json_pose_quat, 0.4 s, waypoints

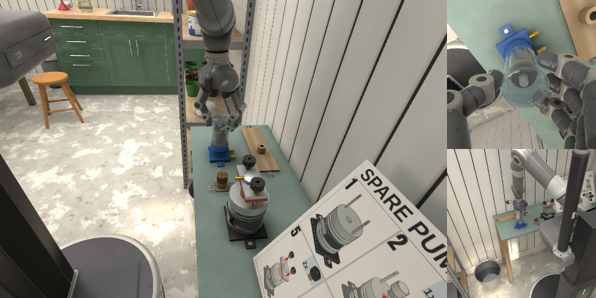R 539 124 129, 6 -4 -100, 80 -60 7, 51, tips 0 -34 176, 30 27 177, 0 39 179, -30 27 176. Base. Camera 394 -486 481, 21 78 -59, 97 -22 6
{"arm": {"position": [0.539, 0.124, 0.129], "rotation": [0.031, 0.895, 0.445, 0.019], "gripper": 0.051, "thumb": [0.000, -0.034, 0.176], "index": [0.030, 0.027, 0.177], "middle": [0.000, 0.039, 0.179], "ring": [-0.030, 0.027, 0.176]}, "base": [0.000, 0.000, 0.000]}

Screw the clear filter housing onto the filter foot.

{"arm": {"position": [0.542, 0.127, 0.128], "rotation": [0.039, 0.998, 0.038, 0.005], "gripper": 0.035, "thumb": [0.000, -0.026, 0.174], "index": [0.030, 0.026, 0.176], "middle": [0.000, 0.024, 0.176]}}
